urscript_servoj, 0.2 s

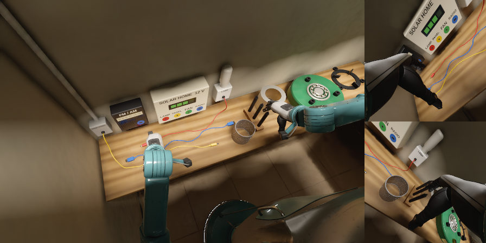R joints 66 38 -77 133 31 -106 82, 409 -141 178, 0 -12 -99, 100 -5 0, 96, tips 15 -12 123, 21 106 124, 4 106 125. L joints 14 33 2 130 26 -98 12, 434 327 177, 1 12 -99, -100 5 0, 96, tips 15 12 123, 21 -106 124, 4 -106 125. Torso joints 351. Base. Camera 177 298 821, 47 -13 -87, -32 -95 -3
servoj([1.1573, 0.6625, -1.3518, 2.3164, 0.5376, -1.8447, 1.4252]) # right
rq_move(0) # right
set_thumb([0.015, -0.012, 0.123]) # right
set_index([0.021, 0.106, 0.124]) # right
set_middle([0.004, 0.106, 0.125]) # right
servoj([0.2442, 0.5674, 0.0264, 2.2682, 0.4453, -1.7046, 0.2123]) # left
rq_move(0) # left
set_thumb([0.015, 0.012, 0.123]) # left
set_index([0.021, -0.106, 0.124]) # left
set_middle([0.004, -0.106, 0.125]) # left
set_torso([0.351])
set_base([0.000, 0.000, 0.0000])

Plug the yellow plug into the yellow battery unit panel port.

servoj([0.2448, 0.5673, 0.0264, 2.2688, 0.4462, -1.7058, 0.2128]) # left
set_base([0.026, 0.040, -0.0235])
